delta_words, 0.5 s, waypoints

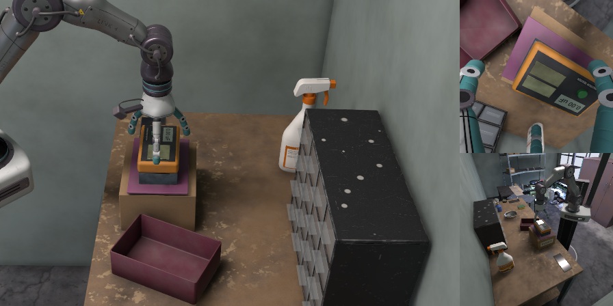R -106 831 1127, 1 100 0, -3 0 100, 119, tips 0 -69 123, 60 34 123, -60 34 123. Camera 1056, 4 61 80, 100 -6 0

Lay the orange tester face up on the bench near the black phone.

R right 1 down 48 away 1t500500500i500500500m500501500
